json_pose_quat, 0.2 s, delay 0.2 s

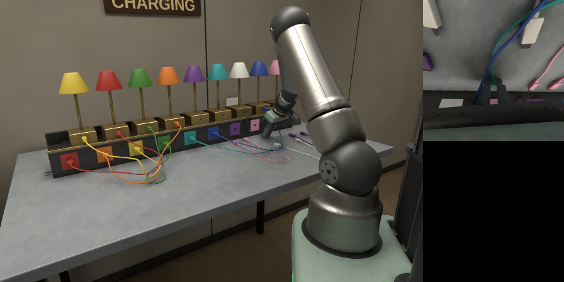R 243 -573 19, 41 -28 -87, 57 82 0, 12. Base. Camera 177 584 377, 24 -92 -32, -97 -25 -3
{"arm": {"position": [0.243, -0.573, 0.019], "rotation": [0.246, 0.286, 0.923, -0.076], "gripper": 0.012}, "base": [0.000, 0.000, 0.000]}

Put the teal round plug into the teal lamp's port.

{"arm": {"position": [0.245, -0.573, 0.030], "gripper": 0.000}}
